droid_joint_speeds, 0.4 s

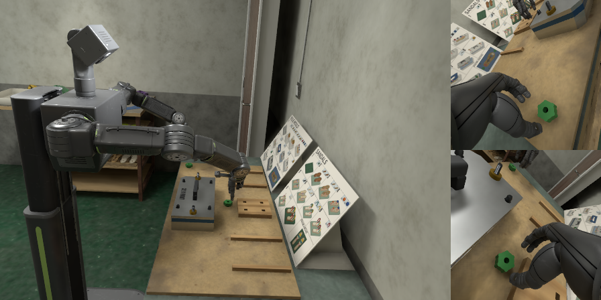R joints 92 -2 -131 52 -19 40 107, 570 88 64, 0 0 -100, 0 100 0, 45, tips 13 11 104, 20 68 105, 5 68 105, -8 34 55, -18 33 50. L joints 96 102 -121 104 113 -37 -51, 375 459 64, 0 -1 -100, -82 57 -1, 44, tips 12 -11 105, 20 -68 106, 5 -68 105, -8 -34 55, -18 -33 50. Torso joints 742. Base. Camera 486 -1098 714, 4 93 -36, 100 -2 6

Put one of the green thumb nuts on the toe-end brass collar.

[-0.19, 0.07, 0.14, 0.08, -0.32, -0.15, 0.12, 0.45, 0.000, 0.000, 0.000, 0.000, 0.000, 0.000, 0.000, 0.000, 0.000, 0.000, 0.000, 0.000, 0.000, 0.000, 0.000, 0.00, 0.00, 0.01, 0.00, 0.00, -0.01, 0.01, 0.45, 0.000, 0.000, 0.000, 0.000, 0.000, 0.000, 0.000, 0.000, 0.000, 0.000, 0.000, 0.000, 0.000, 0.000, 0.000, -0.002, 0.000, 0.000, 0.000]
